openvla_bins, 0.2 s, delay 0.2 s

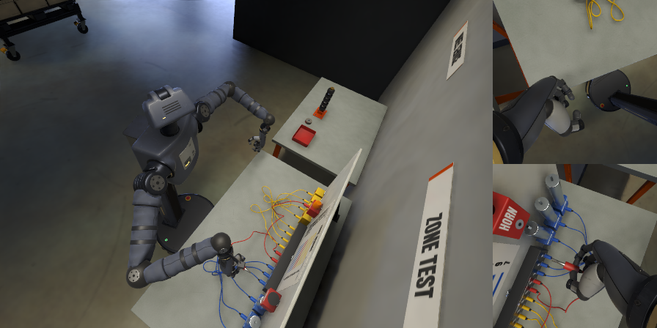R -23 433 983, 55 25 80, -47 88 6, 3, tips 20 34 106, 21 58 108, 6 45 63, -10 43 56, -22 42 51. L 27 -115 1509, -83 34 44, -51 -78 -37, 13, tips 17 -27 106, 17 -67 108, 7 -43 74, -10 -40 66, -22 -39 60. Base. Camera 1311, 11 -56 -82

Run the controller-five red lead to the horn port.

135 140 121 129 133 134 0 128 128 128 128 128 128 128 128 128 128 128 128 128 128 128 128 128 128 128 128 128 36 128 128 128 128 128 128 128 128 128 128 128 128 128 128 128 128 128 128
